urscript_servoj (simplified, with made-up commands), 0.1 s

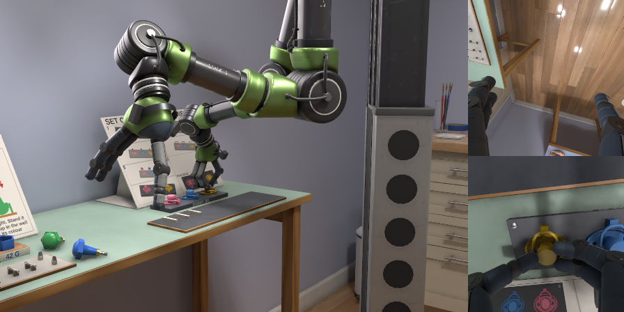R joints 30 7 68 -41 -79 -80, 398 -485 853, 0 0 -100, 51 86 0, 17, tips 0 -17 129, 12 16 131, -12 16 131. L joints 29 -8 119 -35 -111 -63, 369 447 1057, 31 17 -93, -86 47 -19, 126, tips 0 75 145, 12 -74 147, -12 -74 147. Torso joints 827. Base. Camera 68 1386 1264, 13 -98 -16, -99 -13 0
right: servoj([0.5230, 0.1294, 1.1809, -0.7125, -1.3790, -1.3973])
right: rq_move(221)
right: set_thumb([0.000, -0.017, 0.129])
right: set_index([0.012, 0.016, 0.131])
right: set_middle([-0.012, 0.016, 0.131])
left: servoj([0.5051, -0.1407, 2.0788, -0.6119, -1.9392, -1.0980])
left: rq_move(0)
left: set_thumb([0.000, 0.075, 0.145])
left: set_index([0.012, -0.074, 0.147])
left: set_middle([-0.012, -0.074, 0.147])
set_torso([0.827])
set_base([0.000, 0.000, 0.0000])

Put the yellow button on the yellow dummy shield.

right: rq_move(251)
right: set_index([0.012, 0.015, 0.130])
right: set_middle([-0.012, 0.015, 0.131])
set_base([0.000, 0.000, 0.0001])
